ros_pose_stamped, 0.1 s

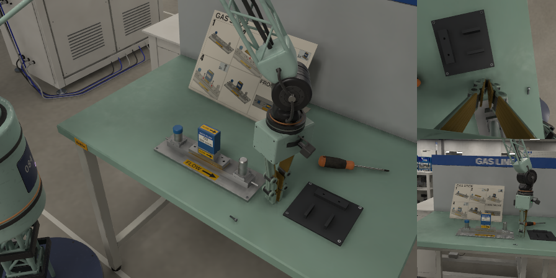R 808 -243 902, 0 0 -100, -92 -38 0, 7. Camera 499 -928 1692, 14 76 -63, 98 -18 0
pose: {position: {x: 0.8077, y: -0.2425, z: 0.9024}, orientation: {x: 0.831, y: -0.556, z: -0.001, w: 0.001}}
gripper: {position: 0.0074}

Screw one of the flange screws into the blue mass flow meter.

pose: {position: {x: 0.8078, y: -0.2426, z: 0.9060}, orientation: {x: 0.831, y: -0.556, z: -0.001, w: 0.001}}
gripper: {position: 0.0001}
